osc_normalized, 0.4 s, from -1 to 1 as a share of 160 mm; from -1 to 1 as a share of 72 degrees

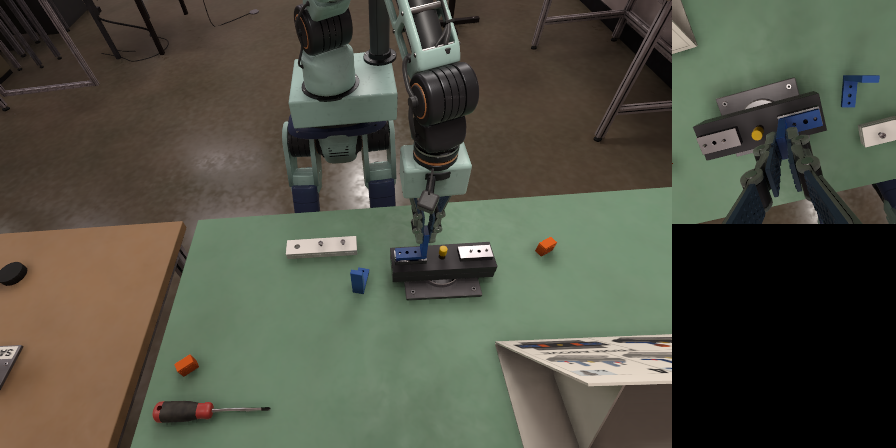R 499 175 147, 1 0 -100, 0 -100 0, 9. Base. Camera 925 68 705, -63 -8 -77, 0 99 -10

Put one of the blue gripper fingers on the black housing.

[-0.001, 0.000, -0.029, 0.000, 0.000, 0.000, 1.00, 0.000, 0.000, 0.000]
